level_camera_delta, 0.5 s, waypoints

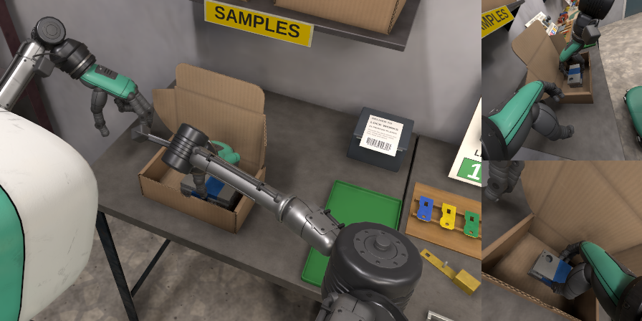R -41 657 578, -1 100 1, 43 0 90, 47, tips 14 17 124, 23 79 126, 7 79 125, -10 43 56, -22 42 51. L -219 584 651, 6 97 -22, -100 5 -5, 61, tips 15 -9 124, 23 -85 125, 6 -85 125, -10 -40 66, -21 -39 60. Base. Camera 1549, 2 71 70, 100 -3 0

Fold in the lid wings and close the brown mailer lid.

R500502500500500500485t503532492i499485498m499483495r500499500l500500500 L487495539477462493499t500500500i500500500m500500500r500500500l499499500
